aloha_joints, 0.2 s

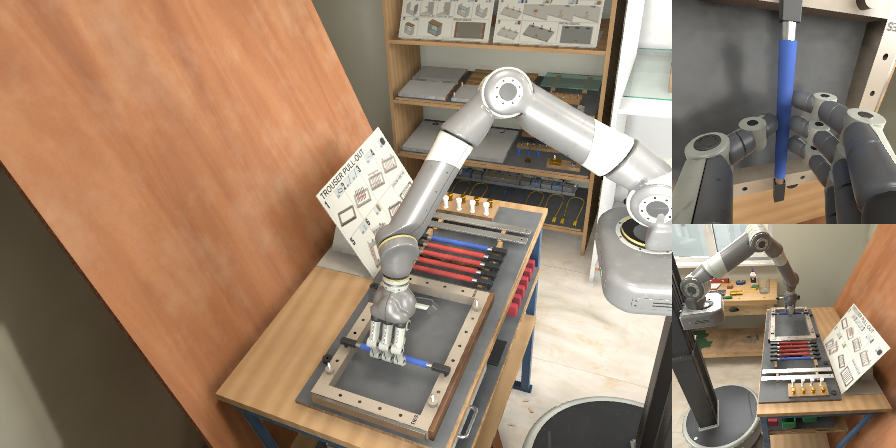R joints 13 53 36 100 -38 35 -51, 618 206 934, 6 25 -97, 23 94 26, 11, tips 0 -19 175, 30 16 178, 0 16 178, -30 15 178. Torso joints 878. Base. Camera 372 1226 2060, 26 -78 -58, -97 -23 -12
[0.229, 0.922, 0.631, 1.744, -0.667, 0.615, -0.894, 0.07, 0.000, -0.019, 0.175, 0.030, 0.016, 0.178, 0.000, 0.016, 0.178, -0.030, 0.015, 0.178, 0.878, 0.000, 0.000, 0.000]

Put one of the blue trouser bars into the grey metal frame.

[0.227, 0.927, 0.627, 1.745, -0.669, 0.607, -0.890, 0.00, 0.000, -0.007, 0.170, 0.030, 0.010, 0.176, 0.000, 0.010, 0.176, -0.030, 0.010, 0.175, 0.878, 0.000, 0.000, 0.000]
